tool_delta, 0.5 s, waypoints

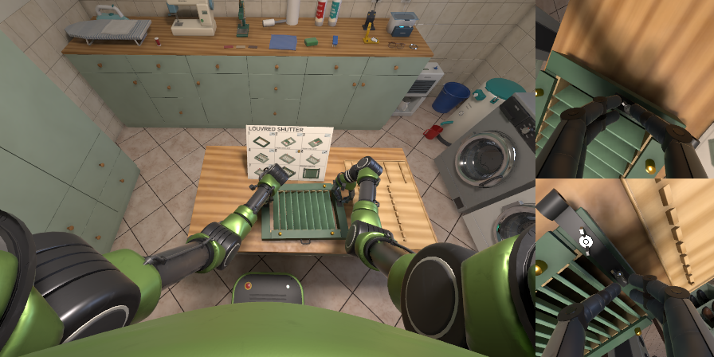R 357 915 409, 8 96 -27, 85 -21 -48, 10, tips 0 -14 145, 12 14 146, -12 13 146. L -15 916 408, -9 96 -26, -39 20 90, 12, tips 0 15 146, 12 -13 147, -12 -14 147. Base. Camera 999, 0 87 49, 100 0 0

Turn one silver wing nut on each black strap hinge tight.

R504504499471530356501t500499500i500499500m500500500 L497496500528470355499t500500500i500500500m500501500 B500500500
